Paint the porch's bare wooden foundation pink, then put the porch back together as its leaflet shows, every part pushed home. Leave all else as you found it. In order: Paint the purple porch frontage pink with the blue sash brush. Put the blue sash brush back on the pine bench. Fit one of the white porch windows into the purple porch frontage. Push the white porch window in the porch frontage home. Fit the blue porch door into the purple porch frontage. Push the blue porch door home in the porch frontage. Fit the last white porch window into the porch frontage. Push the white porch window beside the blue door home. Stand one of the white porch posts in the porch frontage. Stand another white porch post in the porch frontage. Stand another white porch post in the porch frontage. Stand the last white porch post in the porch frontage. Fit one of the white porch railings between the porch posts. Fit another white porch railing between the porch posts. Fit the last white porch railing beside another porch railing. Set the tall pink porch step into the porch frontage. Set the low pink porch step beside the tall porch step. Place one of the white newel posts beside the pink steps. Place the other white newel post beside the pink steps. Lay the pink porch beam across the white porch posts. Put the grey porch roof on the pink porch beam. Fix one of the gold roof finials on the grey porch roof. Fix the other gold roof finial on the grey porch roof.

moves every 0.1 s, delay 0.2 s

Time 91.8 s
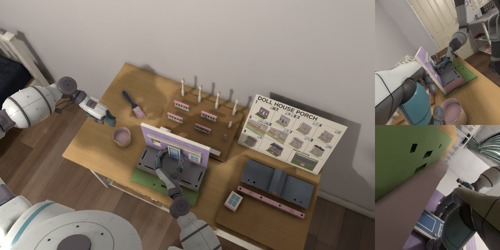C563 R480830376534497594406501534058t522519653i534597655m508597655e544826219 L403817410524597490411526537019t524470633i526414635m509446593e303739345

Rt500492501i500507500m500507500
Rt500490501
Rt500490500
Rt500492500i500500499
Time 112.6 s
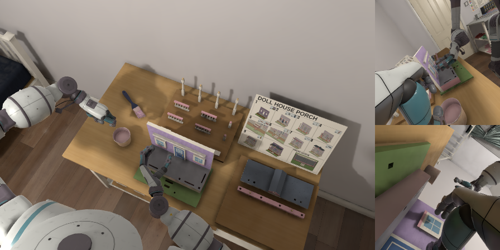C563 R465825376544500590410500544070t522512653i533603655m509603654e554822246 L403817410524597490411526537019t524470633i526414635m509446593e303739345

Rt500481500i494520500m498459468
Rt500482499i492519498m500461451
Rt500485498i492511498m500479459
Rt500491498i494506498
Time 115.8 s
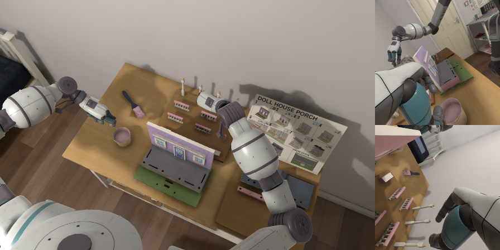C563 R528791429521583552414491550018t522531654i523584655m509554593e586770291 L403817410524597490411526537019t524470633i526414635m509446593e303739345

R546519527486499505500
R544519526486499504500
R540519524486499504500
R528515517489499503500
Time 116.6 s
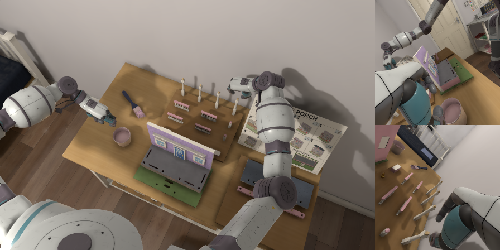C563 R558805446507598520412497547017t522532653i523585655m509554593e572760315 L403817410524597490411526537019t524470633i526414635m509446593e303739345

hold
R500509500500500499500
R500517500t500502500i500499500
R500524500t500504500i500496500
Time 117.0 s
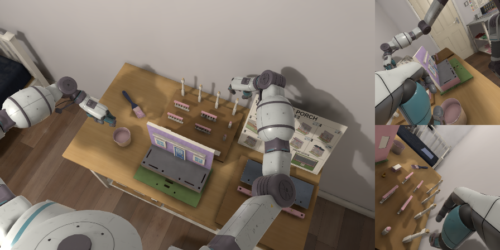C563 R559806445508598519412497548017t522532653i523585655m509554593e572760315 L403817410524597490411526537019t524470633i526414635m509446593e303739345

R500523500i500496500
R500521500i500498500
R500515500t500508498i501493498m500500497
R500507500t499500500i500499500m500501500
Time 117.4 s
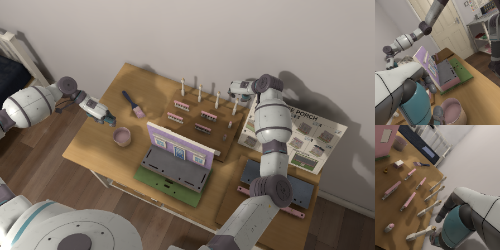C563 R559815445508598519412498548012t522536653i523581655m509554593e570764315 L403817410524597490411526537019t524470633i526414635m509446593e303739345

Rt500504499i501495499m500500499
Rt501508498i501491498m500500496
Rt500499501i500501501m500500501
Rt499495501i499506501
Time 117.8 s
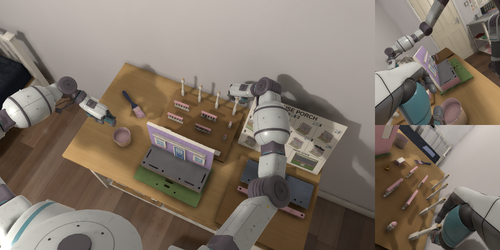C563 R559818445508598519412498548005t522540652i524576654m509554591e570765315 L403817410524597490411526537019t524470633i526414635m509446593e303739345

Rt500502500i500499500m500500502
Rt501513497i502487497m500500496
Rt500500501i500501501m500500501
Rt499498501i499503501
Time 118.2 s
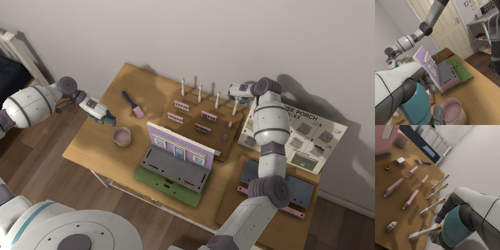C563 R559818445508598519412498548004t522541652i524576654m509554592e570765315 L403817410524597490411526537019t524470633i526414635m509446593e303739345

Rt500505498i500496498m500500501
Rt501515495i502485495m500499496
Rt502517495i503483495
Rm500500496
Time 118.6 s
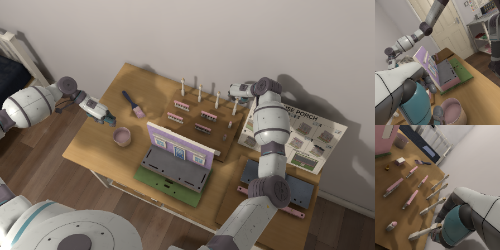C563 R559818445508598519412498548000t522543652i524574654m509554592e570765315 L403817410524597490411526537019t524470633i526414635m509446593e303739345

Rm500500496
R500497500i502486495m500500496
R500493500m500500496
R501490500m500500496e504493500
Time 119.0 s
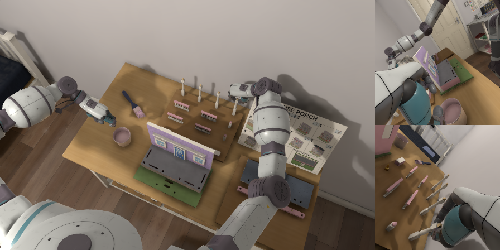C563 R559818445508598519412498548000t521544652i525573654m509554586e570765315 L403817410524597490411526537019t524470633i526414635m509446593e303739345

R501489500e504492500
R500488500m500501497e503494500
R499489500e502496501
R499493500
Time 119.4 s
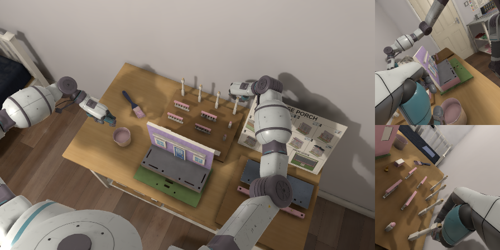C563 R559813445508598520412498548000t521544652i524573654m509554581e571762315 L403817410524597490411526537019t524470633i526414635m509446593e303739345

Rm500501498
hold
hold
R500491498500500501500
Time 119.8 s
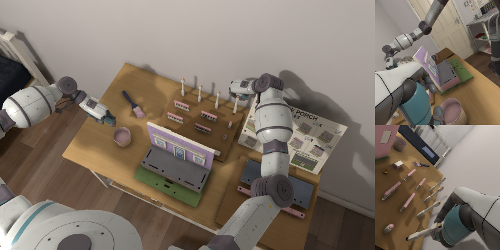C563 R559811445508598519412498548000t521544652i524573654m509556579e572762315 L403817410524597490411526537019t524470633i526414635m509446593e303739345

R500481493500499503500
R499471481500499504500
R498468469500500505500
R497469458500500505500
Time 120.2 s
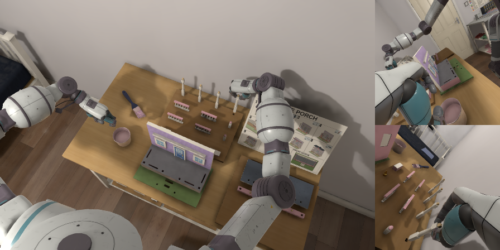C563 R558806443505598520412495547000t521544652i524573654m509556578e575761311 L403817410524596490411526537019t524470633i526414635m509446593e303739345

R497472452500499505500e532503457
R496476449500499505500e531501455
R496479448499499505500
R496482447499499504500
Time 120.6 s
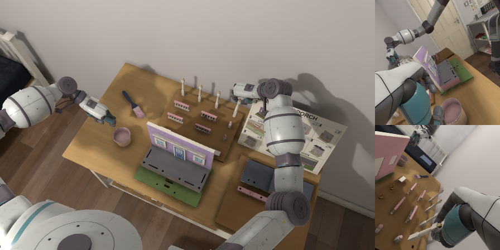C563 R557793425500598521412490547000t521544652i524573654m509556578e589762293 L403817410524596490411526537019t524470633i526414635m509446593e303739345

R497484446499500504500
R496486445499500504500
R495488444e521494450
R493491444499499503500e519491449
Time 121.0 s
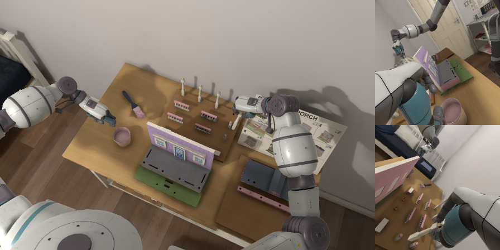C563 R555785403495598521413486547000t521544652i524573654m509556578e599762273 L403817410524596490411526537019t524470633i526414635m509446593e303739345

R490494445499500503500e516490448
R485498447e513489449
R479504448499500502500e511488452
R472509452499500501500e508488458
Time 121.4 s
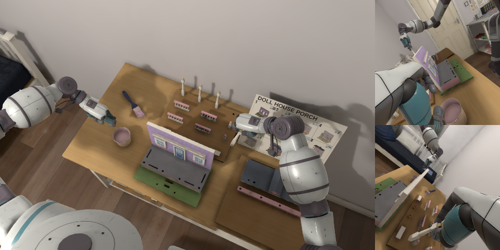C563 R550782376493598521413484547000t521544652i524573654m509556578e606758250 L403817410524596490411526537019t524470633i526414635m509446593e303739345

R467514457
R462518462499501499500
R459522466499501499500
R458523470500501498500
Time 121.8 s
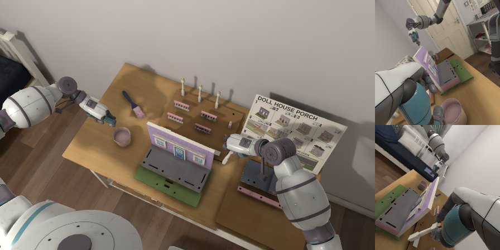C563 R537787357494598520414485549000t521544652i524573654m509556578e608754235 L403817410524596490411526537019t524470633i526414635m509446593e303739345

R457524473500501497500
R458525475499501496500
R462524479499502495500
R472520486500502495500
